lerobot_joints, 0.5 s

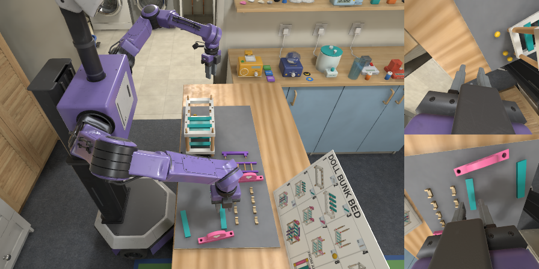R joints 140 42 14 99 -37 -64 123, 505 -358 80, 0 0 -100, -100 -8 0, 32. L joints 133 63 52 106 -39 -105 27, 480 320 190, 0 -1 -100, -66 -75 0, 30. Torso joints 703. Base. Camera 434 -801 926, 0 69 -72, 100 -1 -1
{"right_j1.pos": 140.2, "right_j2.pos": 42.4, "right_j3.pos": 14.4, "right_j4.pos": 99.4, "right_j5.pos": -36.5, "right_j6.pos": -64.2, "right_j7.pos": 123.4, "right_grip.pos": 34, "left_j1.pos": 133.3, "left_j2.pos": 63.3, "left_j3.pos": 51.6, "left_j4.pos": 106.1, "left_j5.pos": -39.1, "left_j6.pos": -104.6, "left_j7.pos": 27.4, "left_grip.pos": 32, "t1.pos": 703.3, "forward.pos": 0.0, "left.pos": 0.0, "turn_left.pos": 0.0}

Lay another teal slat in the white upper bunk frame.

{"right_j1.pos": 135.8, "right_j2.pos": 41.5, "right_j3.pos": 14.3, "right_j4.pos": 98.7, "right_j5.pos": -38.6, "right_j6.pos": -59.4, "right_j7.pos": 125.4, "right_grip.pos": 34, "left_j1.pos": 133.2, "left_j2.pos": 63.3, "left_j3.pos": 51.6, "left_j4.pos": 106.1, "left_j5.pos": -39.1, "left_j6.pos": -104.6, "left_j7.pos": 27.3, "left_grip.pos": 32, "t1.pos": 703.7, "forward.pos": 0.0, "left.pos": 0.0, "turn_left.pos": 0.0}
